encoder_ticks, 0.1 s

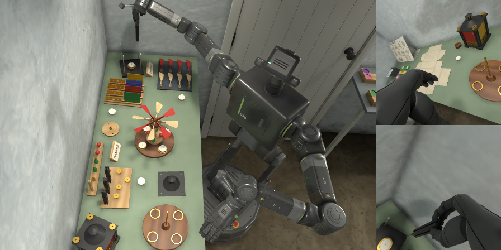R joints 112 113 -81 63 36 -92 56, 24 -876 312, 0 0 -100, -46 -89 0, 13, tips 15 33 124, 24 61 125, 6 60 125, -10 43 56, -22 42 51. L joints 86 53 -78 116 59 -81 62, 483 203 287, 0 0 -100, -100 0 0, 96, tips 15 12 123, 21 -106 124, 4 -106 125, -13 -107 122, -28 -104 102. Torso joints 361. Base. Camera 933 370 1521, -45 -37 -81, -74 67 10
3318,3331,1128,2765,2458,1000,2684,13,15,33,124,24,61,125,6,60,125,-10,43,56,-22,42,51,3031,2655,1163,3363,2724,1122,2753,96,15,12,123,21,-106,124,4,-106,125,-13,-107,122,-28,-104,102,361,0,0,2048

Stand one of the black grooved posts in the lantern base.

3319,3344,1110,2787,2461,1012,2690,0,15,49,119,22,54,123,6,52,122,-11,42,56,-22,42,51,3031,2656,1163,3363,2724,1122,2753,96,15,12,123,21,-106,124,4,-106,125,-13,-107,122,-28,-104,102,361,0,0,2048
